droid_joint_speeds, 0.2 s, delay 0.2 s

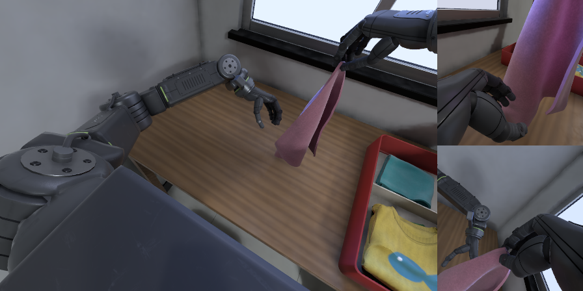R joints 86 35 -62 105 92 -60 1, 503 11 397, 12 29 -95, 36 88 31, 0, tips 14 36 103, 19 48 106, 3 48 105, -11 41 102, -24 43 92. L joints 47 41 -49 84 108 -65 -5, 511 106 158, -49 -55 -67, -75 67 0, 35, tips 13 -16 104, 18 -63 105, 3 -63 105, -11 -64 102, -23 -66 92. Torso joints 716. Base. Head 32 57. Camera 114 38 612, 46 29 -84, 53 -85 0

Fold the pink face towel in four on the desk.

[0.00, 0.00, 0.00, 0.00, 0.00, 0.00, 0.00, 1.00, 0.000, 0.000, 0.000, 0.000, 0.000, 0.000, 0.000, 0.000, 0.000, 0.000, 0.000, 0.000, 0.000, 0.000, 0.000, -0.10, 0.05, -0.03, 0.26, -0.06, 0.11, 0.13, 0.57, 0.000, 0.000, 0.000, 0.000, 0.000, 0.000, 0.000, 0.000, 0.000, 0.000, 0.000, 0.000, 0.000, 0.000, 0.000, 0.000, 0.000, 0.000, 0.00, 0.00, 0.00]
